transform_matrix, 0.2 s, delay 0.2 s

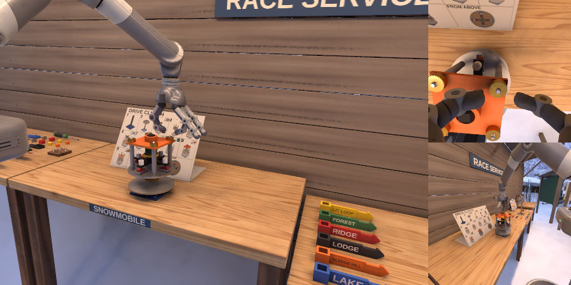R 623 -194 236, -1 0 -100, -1 -100 0, 39, tips 0 -32 158, 30 124 157, 0 30 160, -30 125 157. Base. Camera -290 -714 496, 90 34 -27, 36 -93 5
matrix: 1.000 -0.013 -0.007 0.623 -0.013 -1.000 0.001 -0.194 -0.007 -0.001 -1.000 0.236; gripper: 0.039; thumb: 0.000 -0.032 0.158; index: 0.030 0.124 0.157; middle: 0.000 0.030 0.160; ring: -0.030 0.125 0.157
base: 0.000 0.000 0.000

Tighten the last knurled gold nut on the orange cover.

matrix: 1.000 -0.010 -0.001 0.623 -0.010 -1.000 0.002 -0.195 -0.001 -0.002 -1.000 0.232; ring: -0.030 0.124 0.157
